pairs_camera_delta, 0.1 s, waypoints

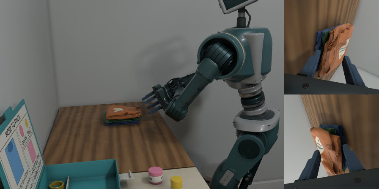R 24 49 1860, -86 52 0, 50 83 27, 48. L 28 71 1754, -87 47 18, -49 -85 -18, 48. Base. Camera 579, -3 -97 -24

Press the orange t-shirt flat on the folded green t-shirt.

R: position x=-2 y=+24 z=+6 rotation rx=-1.0 ry=-1.8 rz=+6.8 | L: position x=-4 y=+24 z=+4 rotation rx=+0.0 ry=-1.9 rz=+6.5 | base forward=+0 left=+0 turn_left=+0.0
